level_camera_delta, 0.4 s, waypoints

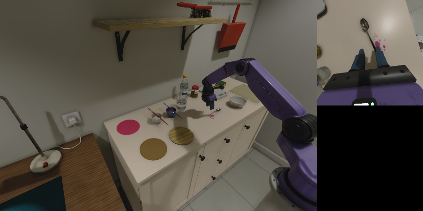R 356 572 852, 31 93 17, 34 6 -94, 32. Camera 646, 0 55 83, 100 0 0

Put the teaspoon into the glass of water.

R526524502498477490500
